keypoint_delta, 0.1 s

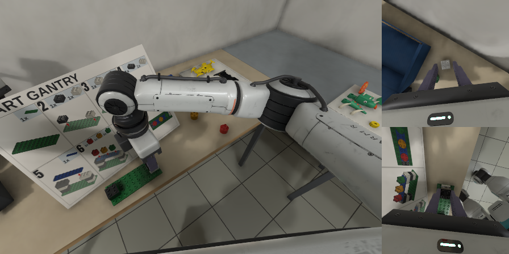R -123 441 218, 0 100 0, 62 0 -79, 30. L -620 436 356, -16 99 5, 31 0 95, 48. Base. Head -6 52. Camera 1292, 0 78 62, 100 0 0

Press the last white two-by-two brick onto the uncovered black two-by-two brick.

R502500502508500489491500511 L500500500 B500500500
